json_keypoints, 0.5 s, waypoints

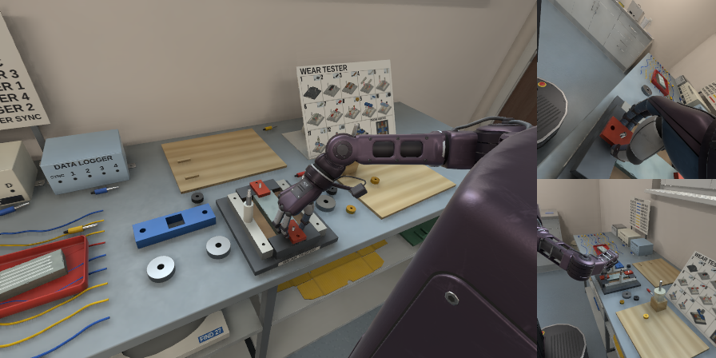R 416 -106 60, -1 1 -100, -2 100 1, 29, tips 13 17 105, 20 58 106, 5 58 105, -9 36 47, -18 35 42. Base. Camera 82 154 514, 69 -39 -61, -44 -90 7
{"arm": {"points": [417.1, -107.3, 179.5, 416.4, -130.3, 59.2, 415.6, -81.7, 59.8], "thumb": [13.4, 17.0, 104.6], "index": [20.5, 58.1, 105.8], "middle": [5.5, 58.3, 105.2], "ring": [-8.8, 36.0, 46.9], "little": [-18.4, 35.2, 42.5]}, "base": [0.0, 0.0, 0.000]}

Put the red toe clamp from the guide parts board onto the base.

{"arm": {"points": [417.4, -107.0, 177.1, 416.5, -123.5, 57.0, 415.9, -87.9, 57.4], "thumb": [13.5, 15.9, 104.6], "index": [20.3, 59.1, 105.8], "middle": [5.6, 59.3, 105.2], "ring": [-9.0, 36.3, 46.8], "little": [-17.8, 34.5, 43.1]}, "base": [0.0, -0.1, 0.000]}
